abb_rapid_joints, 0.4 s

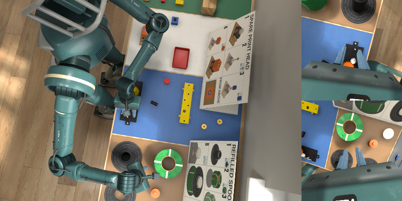R joints -9 61 32 106 75 -99 153, 378 -488 172, 29 17 -94, 50 -87 0, 24. L joints 69 -16 -95 94 -123 73 22, 256 -242 93, 9 -38 -92, -100 -2 -9, 34. Torso joints 372. Base. Camera 382 -445 1368, -3 22 -98, 99 16 1
T_ROB_R: MoveAbsJ [-8.8,60.6,31.8,106.2,75.3,-99.0,152.9], vmax, fine, tool0;
T_ROB_R: g_MoveTo 23.9;
T_ROB_L: MoveAbsJ [69.0,-15.8,-94.9,94.0,-123.5,73.2,22.2], vmax, fine, tool0;
T_ROB_L: g_MoveTo 34.0;
Set_torso [372.3];
Set_base [0.0,0.0,0.0];

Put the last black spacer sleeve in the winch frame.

T_ROB_L: MoveAbsJ [73.5,-16.2,-97.0,92.5,-118.8,73.8,6.5], vmax, fine, tool0;
Set_base [-0.1,-0.2,0.0];
